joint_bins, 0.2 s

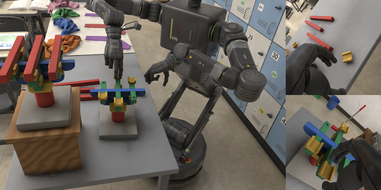R joints 107 38 -93 106 86 -58 23, 491 -55 1021, 2 -1 -100, 67 75 1, 48, tips 14 15 125, 24 77 125, 6 78 126, -10 42 59, -22 41 54. L joints 80 42 -83 139 61 -64 34, 302 26 913, 0 0 -100, -42 91 0, 58, tips 15 -10 124, 24 -83 126, 6 -83 125, -10 -40 66, -21 -39 59. Torso joints 262. Base. Camera 1124 593 1571, -63 -50 -60, -65 76 5

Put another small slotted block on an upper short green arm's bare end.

133 135 132 127 137 122 119 132 128 128 128 128 128 128 128 128 128 128 128 131 128 128 129 128 128 128 128 128 128 128 154 128 128 128 128 128 128 128 128 128 128 128 128 128 128 128 128 128 128 128
